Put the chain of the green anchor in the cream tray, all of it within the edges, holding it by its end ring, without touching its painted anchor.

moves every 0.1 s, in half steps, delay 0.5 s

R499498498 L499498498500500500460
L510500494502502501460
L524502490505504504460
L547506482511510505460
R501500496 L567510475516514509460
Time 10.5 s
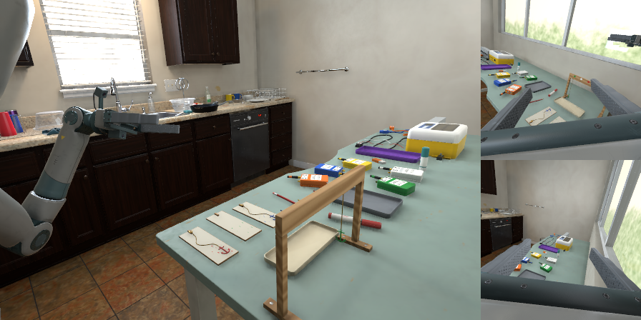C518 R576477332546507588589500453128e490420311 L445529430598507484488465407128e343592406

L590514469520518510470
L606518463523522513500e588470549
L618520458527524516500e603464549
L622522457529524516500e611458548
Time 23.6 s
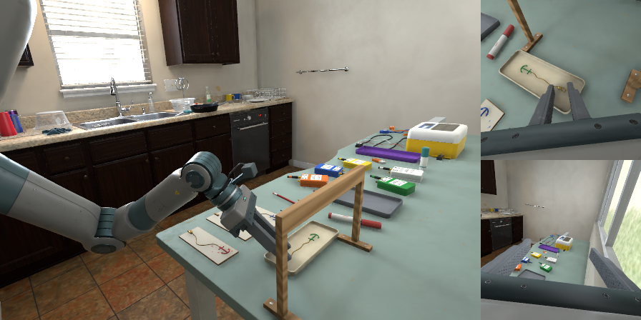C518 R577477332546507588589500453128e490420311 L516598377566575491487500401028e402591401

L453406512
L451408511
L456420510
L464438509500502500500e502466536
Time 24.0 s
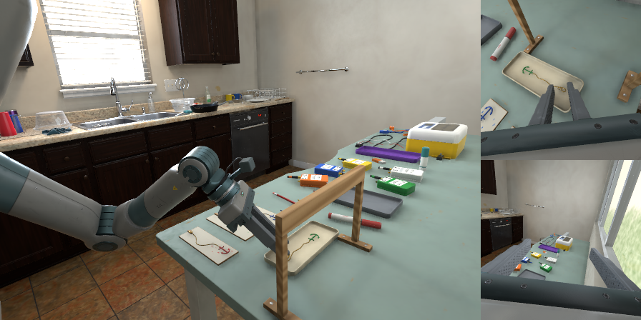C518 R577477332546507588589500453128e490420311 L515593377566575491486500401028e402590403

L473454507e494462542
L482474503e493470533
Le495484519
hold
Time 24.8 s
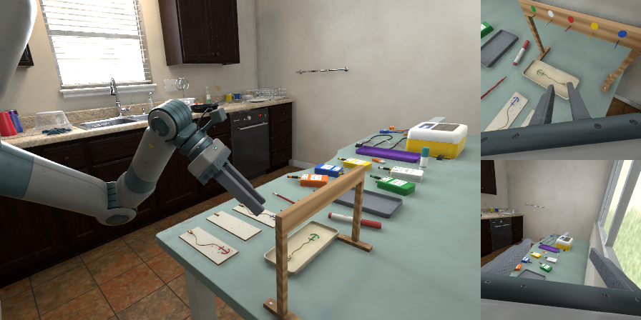C518 R576477332546507588589500454128e490420311 L502569381566574491486500401028e404577416

hold
L501498498
hold
hold
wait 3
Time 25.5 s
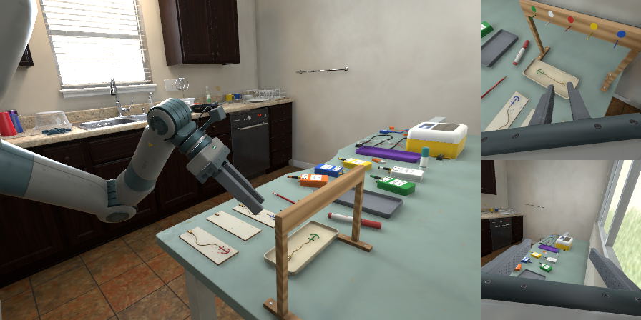C518 R576477332546507588589500453128e490420311 L502569381566574491486500401028e404577416

hold
hold
hold
hold
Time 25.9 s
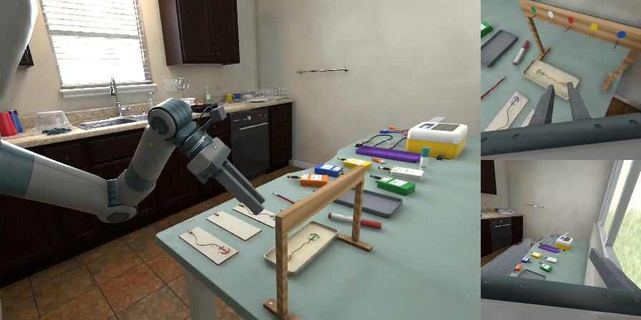C518 R576477332546507588589500453128e490420311 L502569381566575491486500401028e404577416

hold
hold
hold
hold
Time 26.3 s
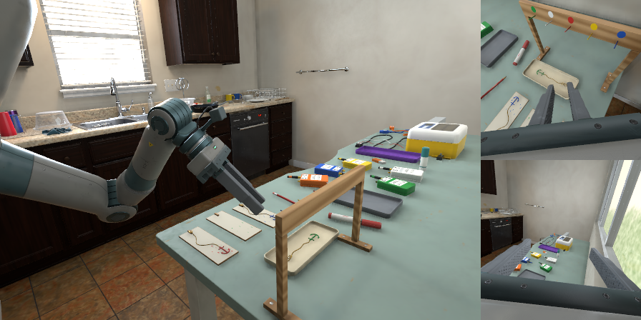C518 R576477332546507588589500453128e490420311 L502569381566574491486500401028e404577416

hold
hold
hold
hold
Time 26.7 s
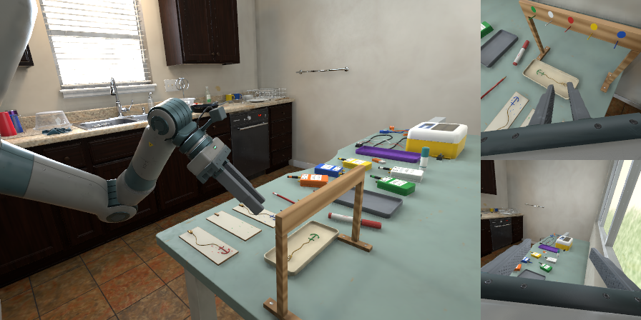C518 R576477332546507588589500453128e490420311 L502569381566574491486500401028e404577416

done
